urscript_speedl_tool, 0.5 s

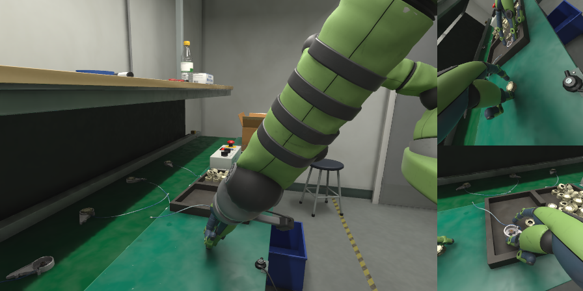R 85 331 642, -38 83 -40, -70 2 72, 0, tips 21 73 139, 25 133 135, 5 25 78. L -19 334 463, -36 93 8, 3 10 -99, 0, tips 22 -73 139, 24 -124 140, 5 -25 78. Camera 345, 0 22 98, 100 -2 0

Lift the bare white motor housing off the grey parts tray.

speedl(in_tool([-0.001, 0.000, 0.001, 0.00, 0.00, 0.00]), a=5) # right
rq_move(255) # right
set_thumb([0.003, 0.011, -0.007]) # right
set_index([0.000, 0.000, 0.000]) # right
set_middle([0.000, 0.000, 0.000]) # right
speedl(in_tool([0.000, 0.000, 0.000, 0.00, 0.00, 0.00]), a=5) # left
rq_move(255) # left
set_thumb([0.002, -0.008, -0.004]) # left
set_index([0.000, 0.000, 0.000]) # left
set_middle([0.000, 0.000, 0.000]) # left
